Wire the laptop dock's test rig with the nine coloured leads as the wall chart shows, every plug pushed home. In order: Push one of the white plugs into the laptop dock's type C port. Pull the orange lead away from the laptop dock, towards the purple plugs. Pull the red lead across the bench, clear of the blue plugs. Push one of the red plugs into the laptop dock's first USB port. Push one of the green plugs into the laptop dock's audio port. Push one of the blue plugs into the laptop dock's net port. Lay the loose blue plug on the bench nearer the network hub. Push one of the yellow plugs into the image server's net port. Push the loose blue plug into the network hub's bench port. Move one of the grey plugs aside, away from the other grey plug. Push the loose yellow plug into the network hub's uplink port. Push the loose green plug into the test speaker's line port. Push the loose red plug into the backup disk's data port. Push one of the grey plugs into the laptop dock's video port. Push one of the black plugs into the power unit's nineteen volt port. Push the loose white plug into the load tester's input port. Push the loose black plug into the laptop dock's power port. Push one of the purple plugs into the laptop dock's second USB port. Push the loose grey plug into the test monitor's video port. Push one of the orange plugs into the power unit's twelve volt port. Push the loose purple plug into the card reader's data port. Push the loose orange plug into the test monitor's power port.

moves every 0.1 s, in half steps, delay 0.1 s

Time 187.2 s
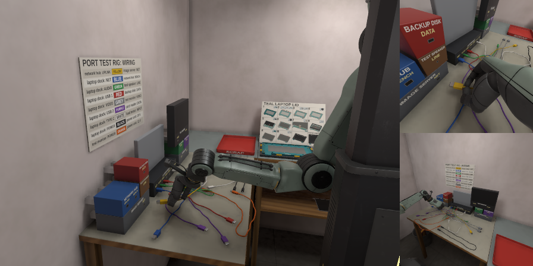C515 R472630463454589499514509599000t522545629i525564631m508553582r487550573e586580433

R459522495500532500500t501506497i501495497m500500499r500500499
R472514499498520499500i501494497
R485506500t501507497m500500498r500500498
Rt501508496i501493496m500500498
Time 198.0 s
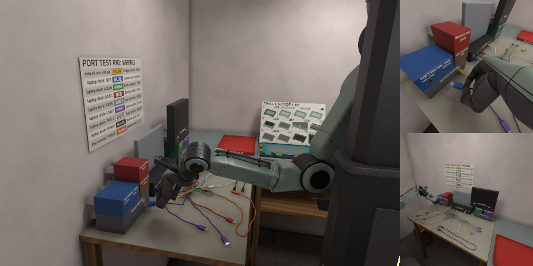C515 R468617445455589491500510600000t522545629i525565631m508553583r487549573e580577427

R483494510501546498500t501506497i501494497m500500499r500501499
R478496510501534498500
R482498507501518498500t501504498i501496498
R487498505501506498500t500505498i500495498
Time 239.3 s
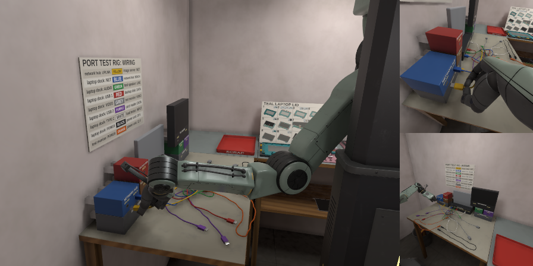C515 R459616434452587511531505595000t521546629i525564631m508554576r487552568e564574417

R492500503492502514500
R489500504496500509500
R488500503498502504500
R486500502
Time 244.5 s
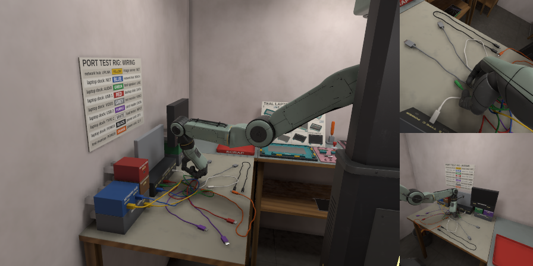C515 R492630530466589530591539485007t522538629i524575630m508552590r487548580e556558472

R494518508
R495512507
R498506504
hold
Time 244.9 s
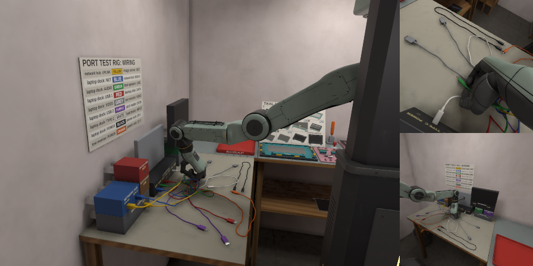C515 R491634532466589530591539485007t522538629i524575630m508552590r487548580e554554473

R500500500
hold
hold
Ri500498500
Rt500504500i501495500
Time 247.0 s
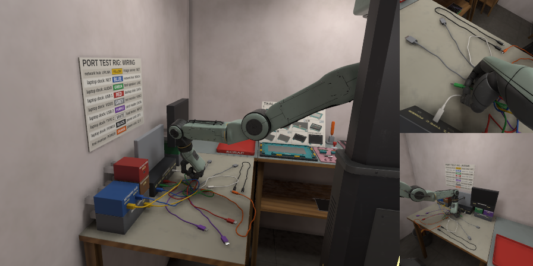C515 R490630531466589530591539485000t522546629i525564631m508552581r487549572e554554473

R493478495m500500496r500501497
R495482498
R496488498m500501498r500501498
R498492499
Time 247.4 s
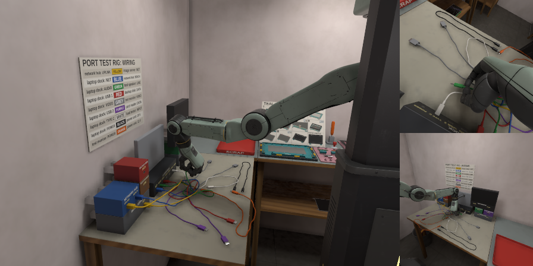C515 R489626531466589530591539485000t522546629i525564631m508553577r487550569e553554472

Rm500501499r500502498
hold
hold
R501496494501496498500
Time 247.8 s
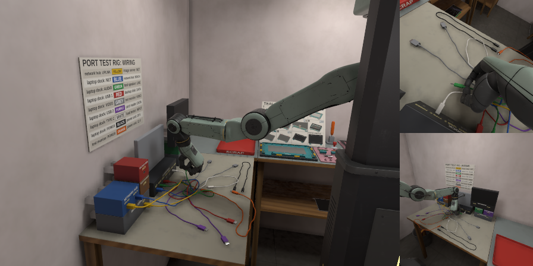C515 R489626530466589530591539486000t522546629i525564631m508554576r487552567e553554472

R500488485503492499500
R500480465504480495500
R499472447508466491500
R499472434511456490500
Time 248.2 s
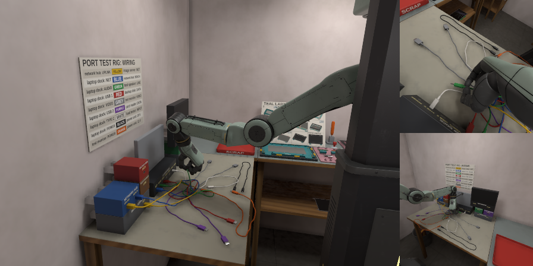C515 R489622523465590527593536501000t522546629i525564631m508554576r487552567e557561465

R496476424514450489500
R494480419516448489500
R491484417517448492500
R489488416518448495500
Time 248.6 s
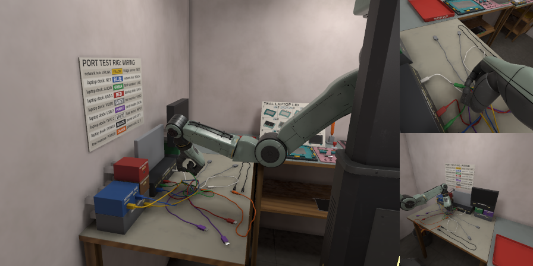C515 R487617506462589523587527540000t522546629i525564631m508554576r487552567e564574451

R485490415519448495500
R481494415521448498500
R477498418521448503500
R473500418519448506500
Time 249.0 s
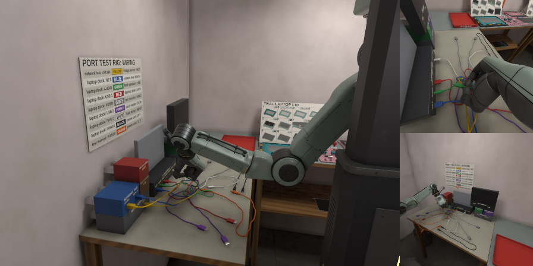C515 R482615485453586519561516578000t522546629i525564631m508554576r487552567e574583439

R468502418518448508500
R463504425518450510500
R455506432517454512500
R458506451511464509500
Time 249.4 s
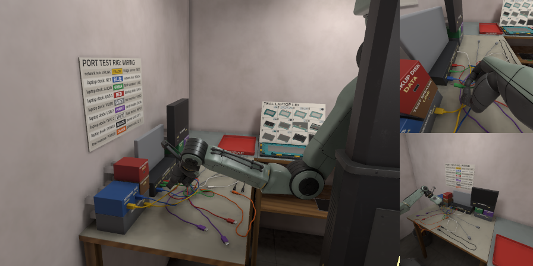C515 R474616471443582512531508595000t522546629i525564631m508554576r487552567e584588432

R465506471506476507500
R475504487502488505500
R486502496
R494500499501498503500
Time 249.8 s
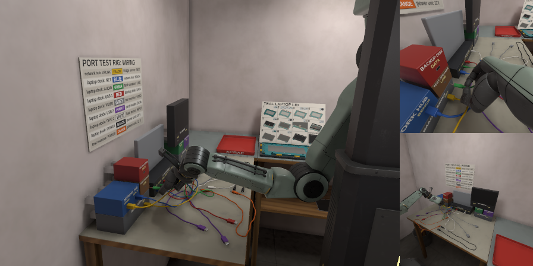C515 R468616467440579507520506598000t522546629i525564631m508554576r487552567e584588431

R498500499
hold
hold
R493500501498504499500
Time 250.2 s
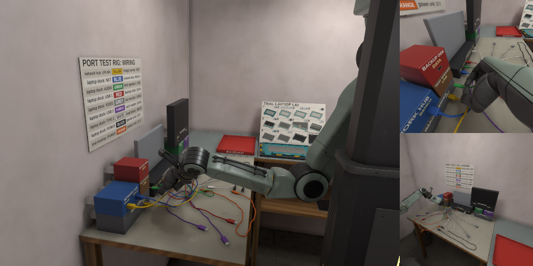C515 R468617467439579507520506598000t522546629i525564631m508554576r487552567e584588431

R485500504496508498500
R483500504496508498500
R486500502
R488500503500502500500
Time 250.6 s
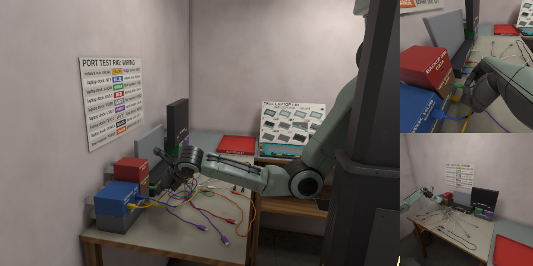C515 R464617467440580508524508597000t522546629i525564631m508554576r487552567e579586432

R488498503
R490498502
hold
hold
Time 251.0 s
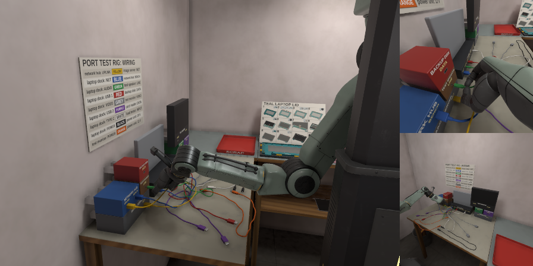C515 R463617468440580509525508597000t522546629i525564631m508554576r487552567e578585432

R489496500t502512494i502488493r500500501
R480494500499502502500t503519489i504482488m500500501r500499501
R478496501t504523486i503478484
R474494499
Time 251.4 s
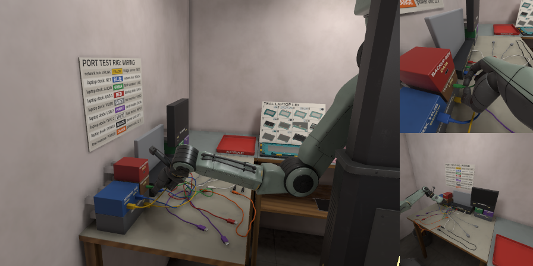C515 R462616468440579509526508596000t519547628i526564631m508554577r487551568e576584432

R474496499m500500499r500501500
R475498502
hold
hold
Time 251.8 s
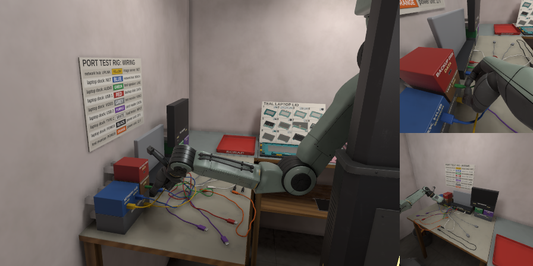C515 R460616469440579509526508596000t519547628i525564630m508554576r487552568e575583432

hold
R491498500500500500500t506519489i504481487m500500501r500499500
R498500499t505509495i502491494m500499506r500498505
R500500500498500499500t504496500i500505499m500498509r500497508
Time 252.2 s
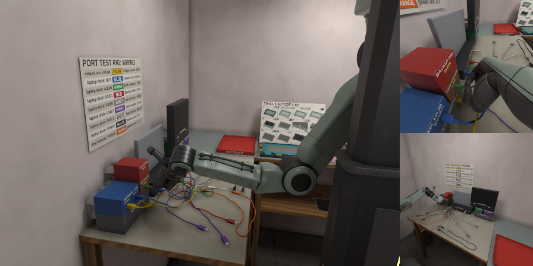C515 R460617468440579510526509596000t519547628i525564630m508553580r487550571e575584432

Rt503492501i498510500m500500507r500499506
R504496500t503491502i498510501m500501508r500499507
R514494502t501494501i499506501
R533490510501502498500t500498500i500501500m499500503
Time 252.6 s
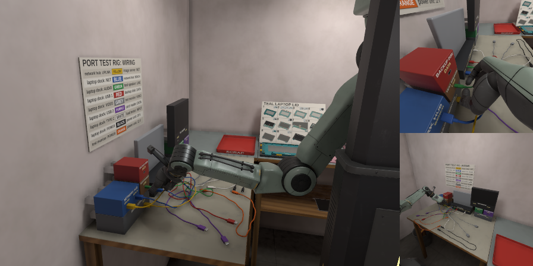C515 R461616468440579509526509596006t522539629i524575631m508553588r487549579e576584432

R555488520500502496500m499500501
R577494528499504493500t500501500
R591504531500508491500
R595514533500510489500
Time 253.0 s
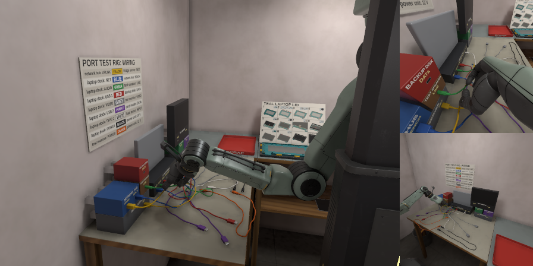C515 R477615474444582511530508595006t522539629i524574631m507553589r487549580e587590433

R596522536499512488500
R595528537498512486500
R597534538499512487500
R595540537499512487500
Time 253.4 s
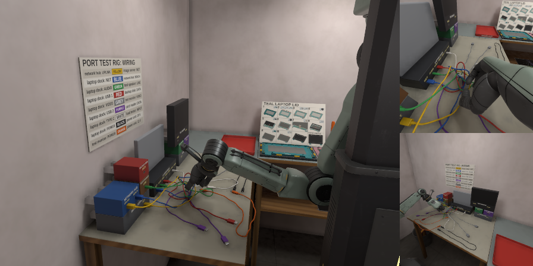C515 R499621482453587514539506592005t522539629i524574631m507553589r487549580e600594435

R592542538499510488500
R584544537498508490500
R571546533500506491500
R547540523
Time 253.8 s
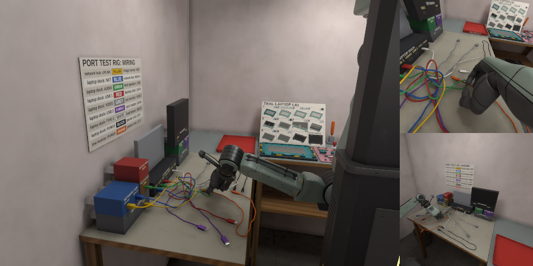C515 R518630490460590515544505589005t522539629i524574631m507553589r487549580e613597435

R525530513501502498500
R509518504
R502510501
R500504500
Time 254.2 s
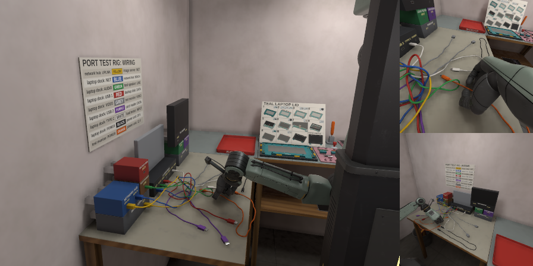C515 R521635492461591516545504589005t522539629i524574631m507553589r487549580e616597434

hold
R500500500
hold
Rt500501500i500498500
Rt500504500i501495500
R499498502
